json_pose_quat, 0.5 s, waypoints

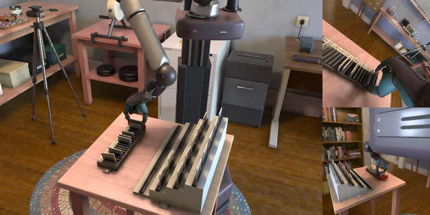R 401 -261 63, 0 0 -100, -33 -94 0, 29, tips 15 17 125, 15 76 125, 6 45 63, -10 43 56, -22 42 51. Base. Camera 1408 -150 720, -86 -1 -51, -2 100 2
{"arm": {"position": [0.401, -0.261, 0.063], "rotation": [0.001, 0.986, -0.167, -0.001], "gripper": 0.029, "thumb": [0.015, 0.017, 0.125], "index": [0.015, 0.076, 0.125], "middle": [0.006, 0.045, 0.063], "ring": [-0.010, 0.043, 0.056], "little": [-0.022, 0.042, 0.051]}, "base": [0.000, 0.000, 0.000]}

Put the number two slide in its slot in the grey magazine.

{"arm": {"position": [0.401, -0.261, 0.052], "gripper": 0.014, "thumb": [0.016, 0.028, 0.123], "index": [0.016, 0.065, 0.123]}}
